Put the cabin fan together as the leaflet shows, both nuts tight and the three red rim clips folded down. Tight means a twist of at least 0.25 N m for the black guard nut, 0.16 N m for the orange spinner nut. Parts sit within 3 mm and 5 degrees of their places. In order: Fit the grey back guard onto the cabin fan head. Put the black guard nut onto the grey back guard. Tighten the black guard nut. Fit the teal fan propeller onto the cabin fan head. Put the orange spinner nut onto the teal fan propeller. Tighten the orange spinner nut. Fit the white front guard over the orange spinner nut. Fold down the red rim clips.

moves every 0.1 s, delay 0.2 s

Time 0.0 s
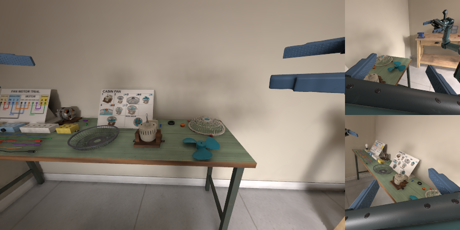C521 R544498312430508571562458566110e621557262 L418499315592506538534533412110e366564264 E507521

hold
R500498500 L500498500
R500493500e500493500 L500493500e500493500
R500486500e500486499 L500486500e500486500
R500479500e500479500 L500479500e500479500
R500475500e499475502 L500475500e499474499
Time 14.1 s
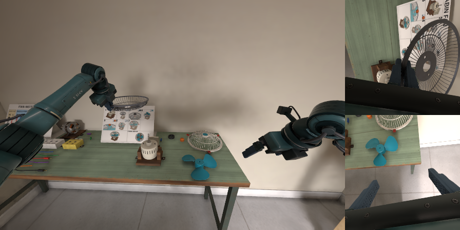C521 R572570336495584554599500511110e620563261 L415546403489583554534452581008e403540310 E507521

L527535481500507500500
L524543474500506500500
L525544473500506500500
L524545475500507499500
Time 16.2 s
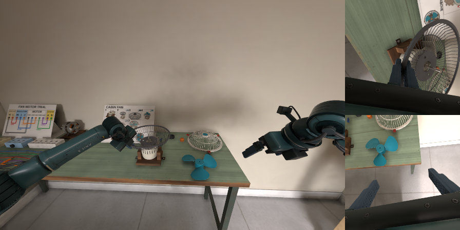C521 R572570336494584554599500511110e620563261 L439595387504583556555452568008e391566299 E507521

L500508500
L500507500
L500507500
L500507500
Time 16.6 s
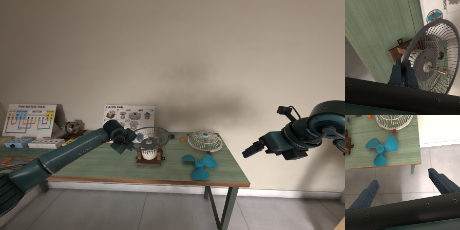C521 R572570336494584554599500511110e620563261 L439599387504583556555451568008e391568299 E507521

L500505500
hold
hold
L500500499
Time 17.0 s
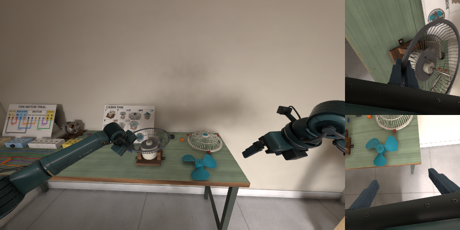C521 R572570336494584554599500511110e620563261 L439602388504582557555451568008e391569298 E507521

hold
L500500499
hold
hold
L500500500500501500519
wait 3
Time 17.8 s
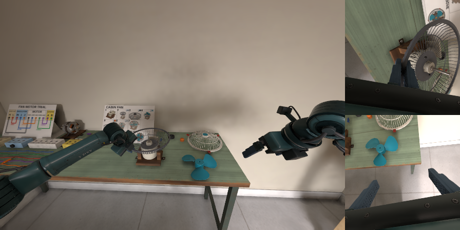C521 R573570336494584554599500511110e620563261 L439602387504582556555451567008e391569298 E507521

hold
hold
L500499499500501501500
L500491494500506504500
L499482487500513508500
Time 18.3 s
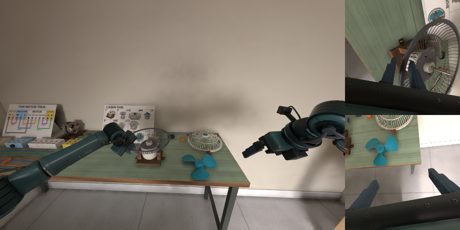C521 R573570336494584554599500511110e620563261 L439602387505583556556451567027e391569298 E507521

L499474481500520511500
L498470476501525514500
L497467471502529516500
L496466466502531517500
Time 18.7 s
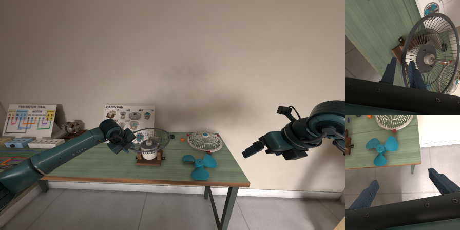C521 R572570336494584554599500511110e620563261 L439595382506583556571458556027e387565297 E507521

L495468464501531517500
L495471463502530516500
L495476466502527514500
L496480471502523512500
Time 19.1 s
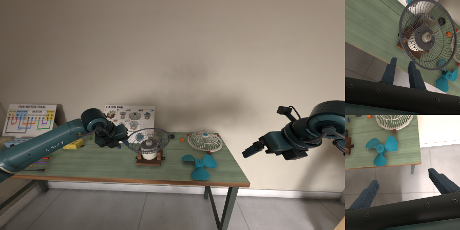C521 R572570336494584554599500511110e620563261 L437581368510583555596478517027e379558290 E507521

L497484477501519510500
L497488482501514507500
L498493490501508504500
hold
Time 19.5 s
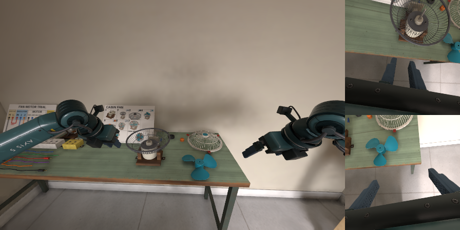C521 R573570336494584554599500511110e620563261 L435571356513584553598496481027e373553283 E507521

hold
hold
hold
B502502500
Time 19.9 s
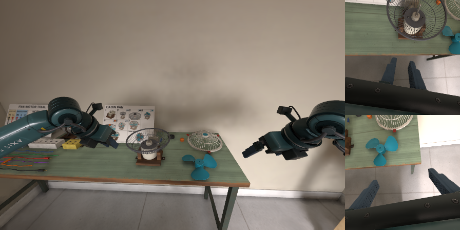C521 R573570336494584554599500511110e620563261 L435570353514584553597500474027e372552281 E507521

B506506501
B511511502
B516515502
B520519503
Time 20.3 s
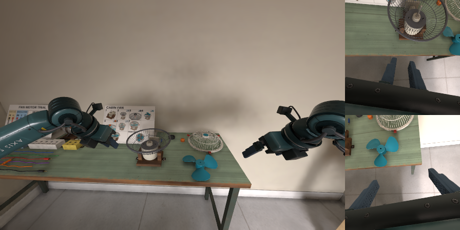C521 R572570336494584554599500511110e621563261 L435569353514584553597500474027e373552281 E507521

B524523504
B527527504
B530530504
B533532505
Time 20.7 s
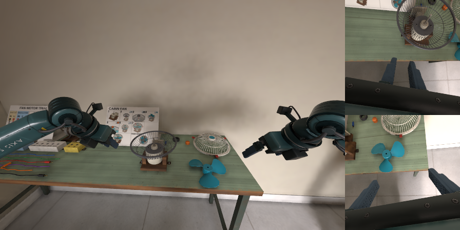C521 R572570336494584554599500511110e621563260 L435569353514584553597500474027e373552280 E507521

B536534505
B537536505
B538538506
B539538506
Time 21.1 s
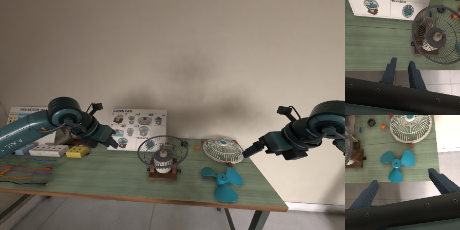C521 R572570336494584554599500511110e622563259 L435570353514584553597500474027e374552279 E507521

B539538506
B539538506
B538537506
B536536505
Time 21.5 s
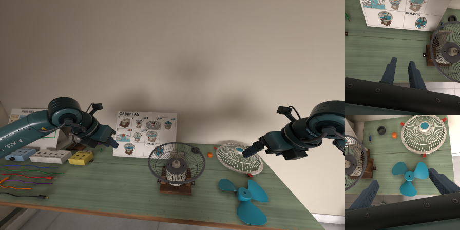C522 R572570336494584554599500511110e622563259 L435570353514584553597500474027e374552279 E507521

B534534505
B532531505
B529528504
B526525504
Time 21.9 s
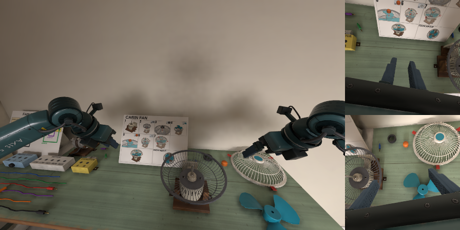C521 R573570336494584554599500511110e622563259 L435570353514584553597500474027e374552279 E507521

B522521503
B518517503
B514513502
B509509501
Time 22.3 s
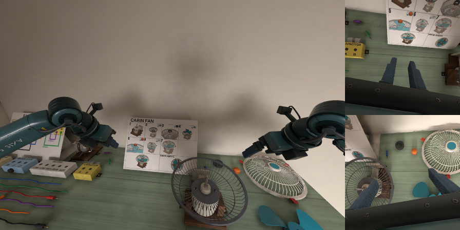C522 R573570336495584554599500511110e621563260 L435570353514584553597500474027e373552280 E507521

B504505501
hold
hold
hold
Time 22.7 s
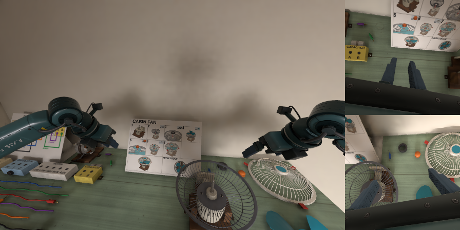C522 R573570336495584554599500511110e620563261 L435570353514584553597500474027e372552281 E507521

hold
hold
E490505
E466517
E433534
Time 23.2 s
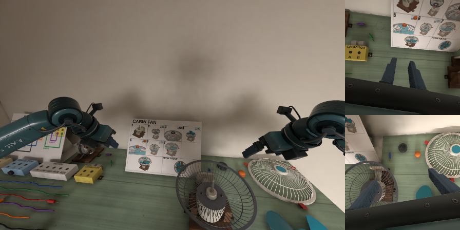C521 R572570336494584554599500511110e620563261 L435570353514584553597500474027e372552281 E507521

E401549
E380559
E376562
E389556
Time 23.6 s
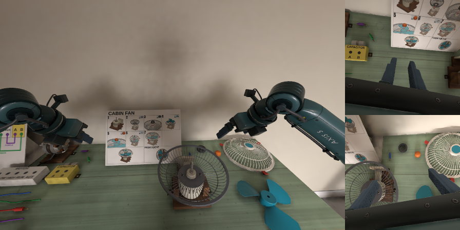C528 R546567351482584551594500533110e610560289 L408567337502584555600500497027e364550253 E494527

E418541
hold
hold
hold
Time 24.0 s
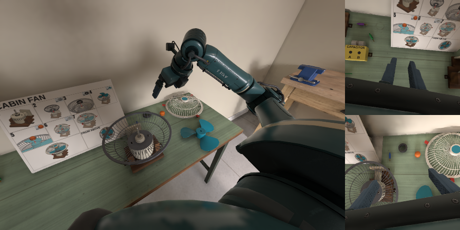C542 R483562363460584537568500573110e568556338 L368562286476584549590500544027e368545190 E466541

hold
hold
hold
hold
R493507506500500500496
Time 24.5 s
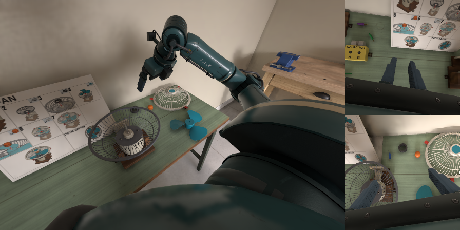C544 R474562362458584534563500578110e560555344 L365562277472584547586500551027e371544182 E462543

R486514513500501500489
R480520519
R476523523501501501491
R472527526
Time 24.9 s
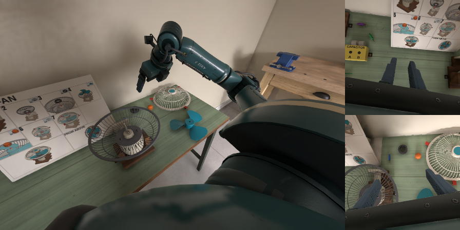C544 R470566366458584534563500577099e558556344 L365562277472584547586500551027e372544182 E462543

R470529528501501501491
R469530529
R470530529501501501494
R470530529501501501500
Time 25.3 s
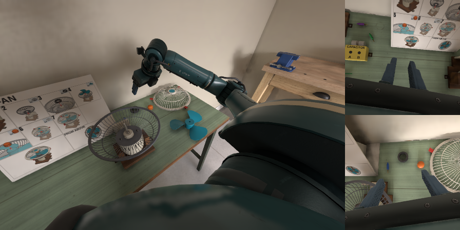C544 R458578378458583536564500577081e549561345 L365562277472584547586500551027e372544182 E462543

R470530528501501501500
R470531527501502502500
R473532525
R479532520501501501500
